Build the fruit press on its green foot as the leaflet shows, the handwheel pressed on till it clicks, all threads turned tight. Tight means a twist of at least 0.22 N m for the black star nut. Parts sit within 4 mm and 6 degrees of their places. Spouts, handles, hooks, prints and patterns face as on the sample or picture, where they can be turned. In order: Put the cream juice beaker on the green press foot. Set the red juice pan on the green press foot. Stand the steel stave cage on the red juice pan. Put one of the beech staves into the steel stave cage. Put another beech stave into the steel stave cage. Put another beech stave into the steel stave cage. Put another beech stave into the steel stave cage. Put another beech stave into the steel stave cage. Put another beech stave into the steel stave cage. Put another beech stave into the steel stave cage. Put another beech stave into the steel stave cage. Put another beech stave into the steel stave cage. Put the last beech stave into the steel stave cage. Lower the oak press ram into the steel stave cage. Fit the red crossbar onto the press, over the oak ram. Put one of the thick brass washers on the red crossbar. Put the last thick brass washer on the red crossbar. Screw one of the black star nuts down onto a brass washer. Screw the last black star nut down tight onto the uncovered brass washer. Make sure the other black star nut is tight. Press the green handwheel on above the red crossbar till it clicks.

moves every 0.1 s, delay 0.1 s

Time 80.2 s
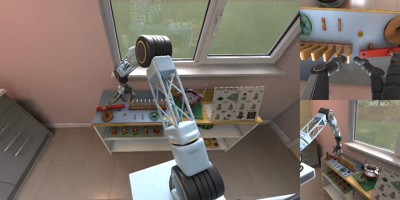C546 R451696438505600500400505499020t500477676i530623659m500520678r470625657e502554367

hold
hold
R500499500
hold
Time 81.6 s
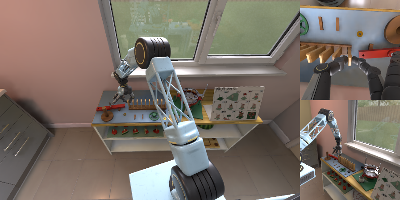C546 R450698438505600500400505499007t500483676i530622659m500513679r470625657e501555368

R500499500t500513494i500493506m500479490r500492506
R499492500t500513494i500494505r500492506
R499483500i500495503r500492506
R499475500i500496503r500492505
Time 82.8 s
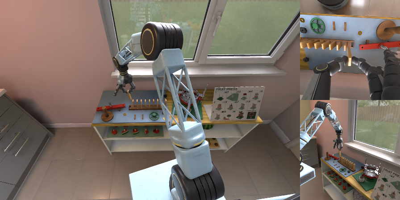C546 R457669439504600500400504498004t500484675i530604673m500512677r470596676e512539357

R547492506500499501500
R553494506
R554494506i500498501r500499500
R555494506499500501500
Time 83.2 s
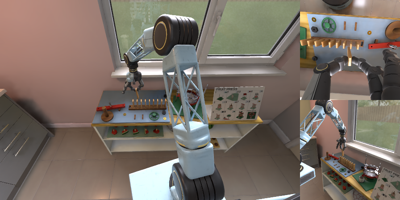C546 R474666441503600500400503498004t500484675i530602673m500512677r470595676e521535355

R555494506499499501500
R556494506500499501500i500498501
R555494506500499501500
R555493506
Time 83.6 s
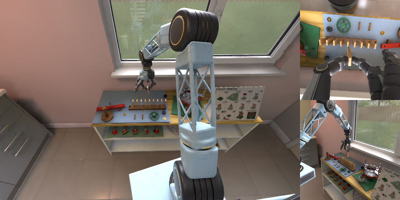C546 R498663443501600500400501497004t500484675i530601674m500512677r470594676e533532353

R555494506
R555494506500499501500
R555494506
R556494506
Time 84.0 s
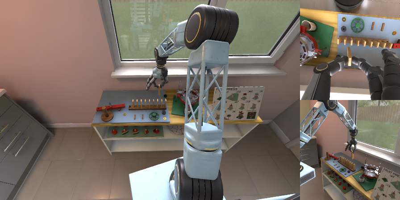C546 R522661445500600500400500495004t500484675i530600675m500512677r470594676e546530351

R555494507500500500500
R555493507500499501500
R555493506
R555494505
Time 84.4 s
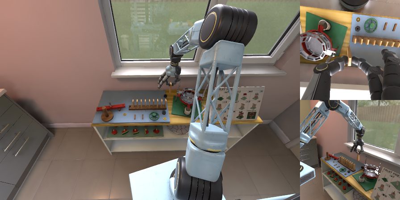C546 R550658448498600500400498494004t500484675i530600675m500512677r470594676e559530349

R554494506500499501500
R555495506
R556495506
R555496506500499501500
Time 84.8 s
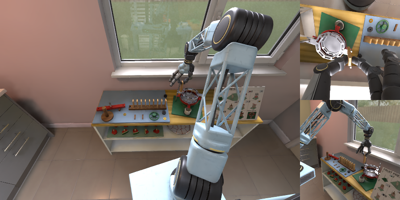C546 R570655450497600499400497493004t500484675i530600675m500512677r470594676e567532349

R554498506
R554502506
R549505506500500500500
R540509504
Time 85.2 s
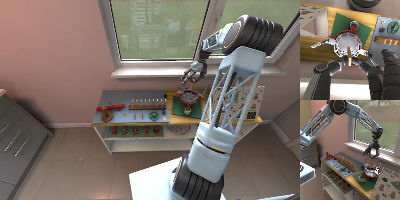C546 R594655453495600499400495492004t500484675i530600675m500512677r470594676e578537350

R531511503500499500500
R519510502
R510508501501500500500
R504505500
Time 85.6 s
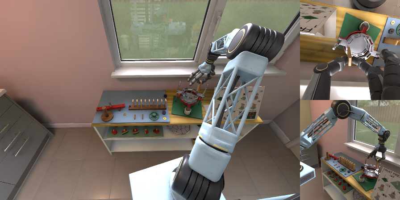C546 R609659454495600499401494491004t500484675i530600675m500512677r470594676e586544353

hold
hold
hold
R500499500
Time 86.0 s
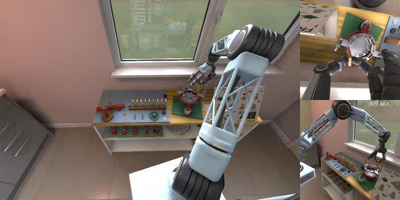C546 R609660454495600500401495491004t500484675i530600675m500512677r470594676e586544353

hold
hold
R500499500
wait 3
R499504500499499501500
R498509500499499502500
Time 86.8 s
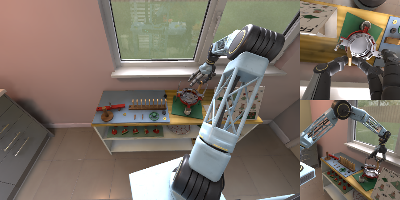C546 R609660454495600499401494491004t500484675i530600675m500512677r470594676e586543353

R498512501
R499513500
R499517500
R500523500
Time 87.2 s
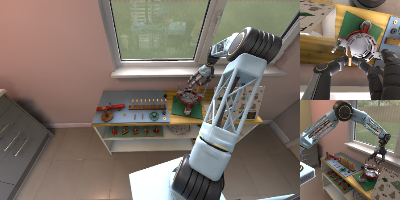C546 R609665454493600499401493490004t500484675i530600675m500512677r470594676e588546354

R500525500
R500523499
R500517499500500500500
R500512500
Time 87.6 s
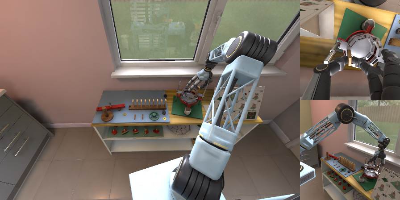C546 R609676454493600498401493490004t500484675i530600675m500512677r470594676e589550357

R500509500
R500507500
R500504500
hold
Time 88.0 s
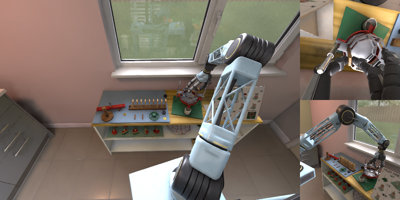C546 R609679454493600498401493490004t500484675i530600675m500512677r470594676e590552359

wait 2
R500500499t500506498m500489496
R500501499t500499500m500499500
Rm500501500
hold
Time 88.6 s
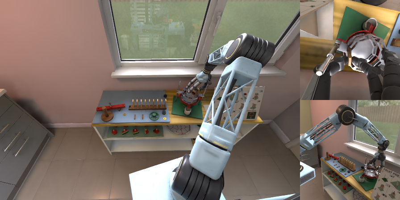C546 R609680454493600498401493490006t500483675i530600675m500513678r470594676e590552359

Rt500499500
R500499500m500501500
R500493500t500495500i500502499m500505500r500502499
R500486500t500493500i500513492m500508500r500515492
R500480500t500495500i500519488m500506500r500520489
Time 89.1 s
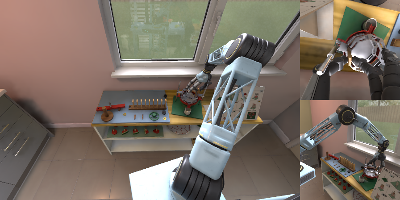C546 R609679454493600498401493490011t500481675i530600675m500515678r470595676e590552358

R499476500t500498500i500518487m500503500r500520488
R499468500i500512491r500516489
R496461500i500508494r500511492
R480468498i500505496r500507494
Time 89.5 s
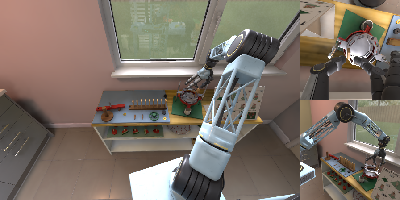C546 R609668454493600499401493490021t500476675i530619661m500521678r470617663e588547355

R462482496499500499500
R450495494499501498500r500503497
R446503493i500501499
R445507493500501499500
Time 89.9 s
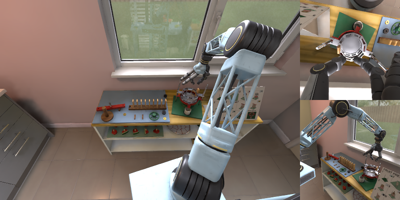C546 R592659452495600498401494491021t500476675i530624658m500520678r470622659e577538352

R445509494500501499500
R445508494500501499500
R445508493500501499500
R445508493
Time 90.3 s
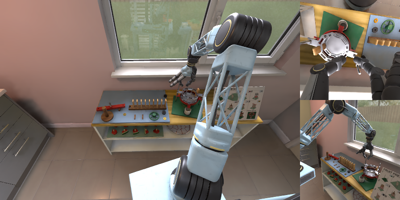C546 R571663450496600498400496493021t500476675i530625657m500520678r470622659e569535352

R445508494500500499500
R446510493500501499500
R446513493
R446514493500501499500
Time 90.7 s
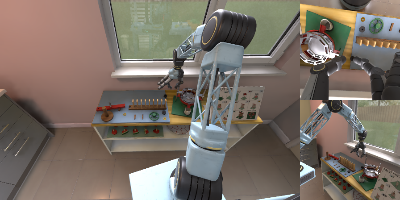C546 R547667447498600499400498494021t500476675i530625657m500520678r470622659e557533353

R446514494
R446514494501500499500
R447514494501501499500
R447514493500501499500
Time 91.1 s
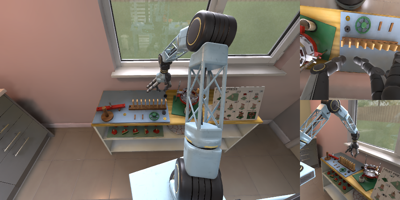C546 R524673445500600499400500495021t500476675i530625657m500520678r470622659e545534356

R447514493500501499500
R447514494
R446514494501500499500
R446514494501501499500
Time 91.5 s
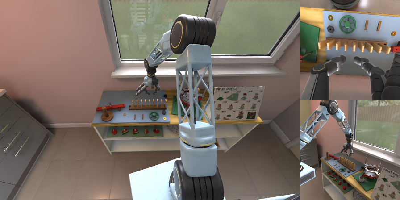C546 R500679442502600499400502497021t500476675i530625657m500520678r470622659e532537360

R447515493500501499500
R449514493
R452513494500500499500
R459511494501501499500
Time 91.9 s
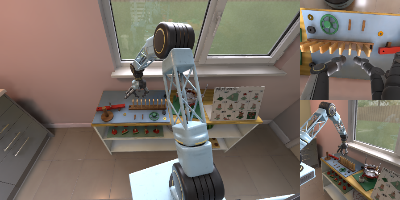C546 R477685440503600499400503498021t500476675i530625657m500520678r470622659e518543362

R468509496
R478505498
R486503499
R494502499
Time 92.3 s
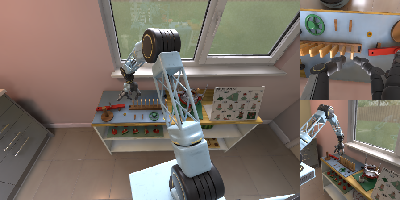C546 R463689438505600500400505499021t500476675i530625657m500520678r470622659e508547364

hold
hold
hold
hold
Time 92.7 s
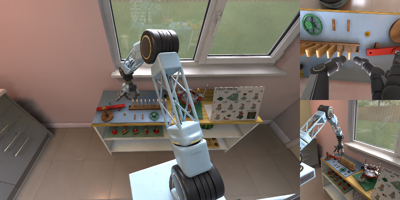C546 R461690438504600500400504499021t500476675i530625657m500520678r470622659e508548364

hold
R500500499
hold
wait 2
R500507500
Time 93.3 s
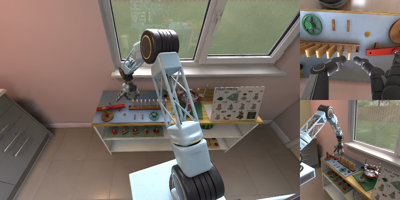C546 R461690438504600500400504499021t500476675i530625657m500520678r470622659e508548364

R500513500
R500516500
R499514500
R498511500
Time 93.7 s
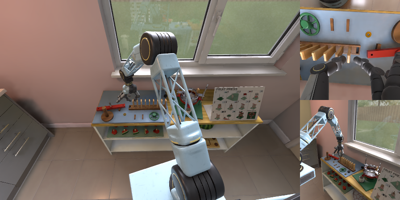C546 R461695438504600500400504499021t500476675i530625657m500520678r470622659e507550365

R497508500
R498503500
hold
hold
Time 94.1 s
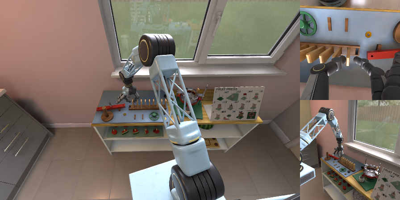C546 R460698438504600500400504499021t500476675i530625657m500520678r470622659e505552367

R500500500
hold
Rm500498500r500503497
Rt500504500m500495500
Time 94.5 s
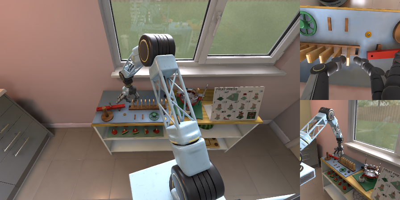C546 R460698438504600500400504499021t500476675i530625657m500520678r470622659e505552367

hold
Rm500495500r500503497
Rt500504500m500495500
Rt500504500m500495500
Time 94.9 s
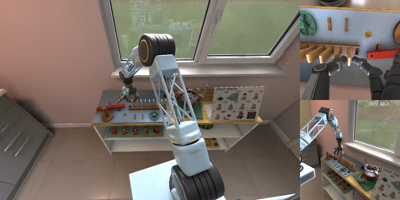C546 R460698438504600500400504499012t500480675i530625657m500515678r470621660e505552367

Rm500495500
Rt500499500m500499499
Rt500504498i500498502m500491496r500502498
Rt500510496i500494505m500484492r500498501
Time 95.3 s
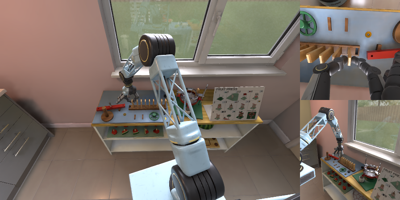C546 R460698438504600500400504499008t500481676i530625657m500512678r470621660e505552367

R500499500t500514494i500493506m500479490r500495504
R500492500i500493506m500481491r500494505
R499484500i500492506r500495504
R499477500i500492506m500481491r500496503
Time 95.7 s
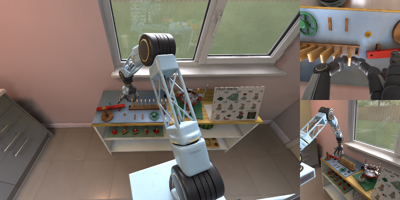C546 R460696438504600500400504499004t500483675i530618663m500511677r470613667e506552366

R500472500i500492506
R503463500i500492505r500497502
R507458500499499500500
R509460501499498500500i500498501
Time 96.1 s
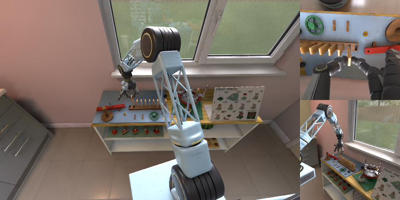C546 R460682438504600500400504499004t500483675i530607671m500511677r470608670e508545362

R511467501i500496502
R516476501500498500500i500495503
R523484501499496500500
R535491502499494501500
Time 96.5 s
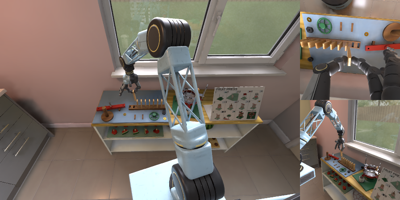C546 R466669438504600500400504495004t500483675i530602673m500511677r470608670e514538356

R544494502499492501500
R551495502499492501500
R553496502499491501500
R554496502499491501500
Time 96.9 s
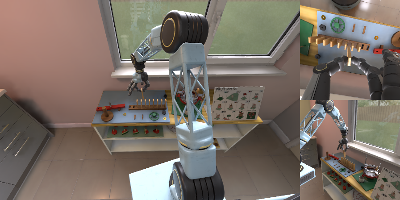C546 R486666439502600499401502483004t500483675i530601674m500511677r470608670e525533354

R554495502499491501500
R553495502499491501500
R553496502499491501500
R554496502499492501500
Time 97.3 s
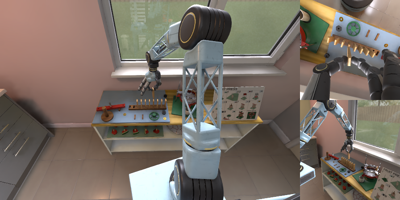C546 R512664439501600498405500468004t500483675i530601674m500511677r470608670e542530351

R554496503499492501500
R554496503499491501500
R554496502499491501500
R554495502499491501500
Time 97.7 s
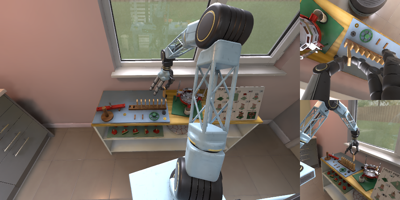C546 R533663440499600497410498457004t500483675i530601674m500511677r470608670e552529349

R554495502500491501500
R553496502500491501500
R553496502499492501500
R551497502499492501500
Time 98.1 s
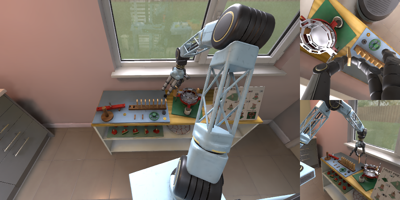C546 R556661441498600496417496445004t500483675i530601674m500511677r470608670e565530347

R548497502500492501500
R540498501500493501500
R531499502500495500500
R521500501500497500500
